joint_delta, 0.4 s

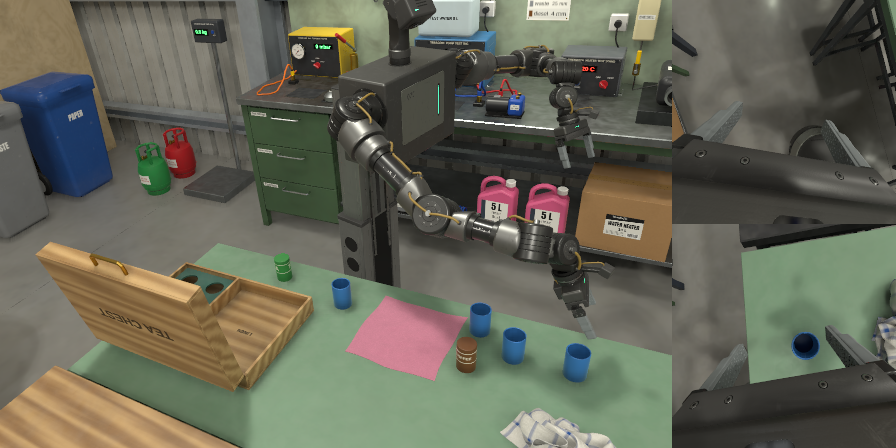R joints 62 14 -34 42 -61 -43 57, 759 -211 169, 41 19 -89, 38 -92 -2, 110. L joints 59 73 -57 127 -76 -20 123, 462 403 258, 41 -11 -90, -26 -97 0, 110. Torso joints 881. Base. Camera 1061 -1304 1102, -61 59 -52, 73 68 -9

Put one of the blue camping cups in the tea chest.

R483503599520478404478500 L499500500499502499498500 B500500500
